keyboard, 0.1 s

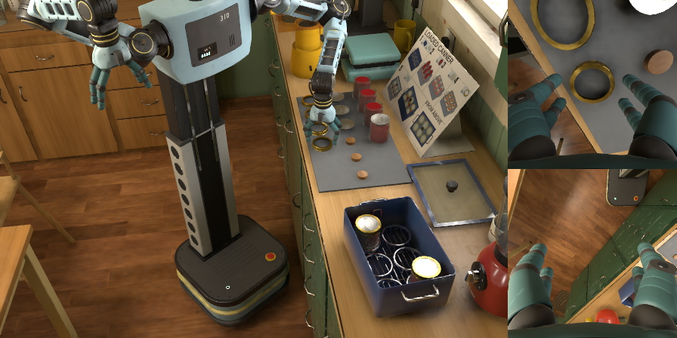R -379 672 1115, 0 100 0, 76 0 64, 112, tips 19 -66 131, 19 66 131, -19 66 131, -19 -66 131. L 153 1125 1474, 0 100 0, 96 0 -29, 76, tips 19 46 131, 19 -46 131, -19 -46 131, -19 46 131. Base. Camera 2081, -5 65 76, 100 8 0

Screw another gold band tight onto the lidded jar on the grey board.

L> f5
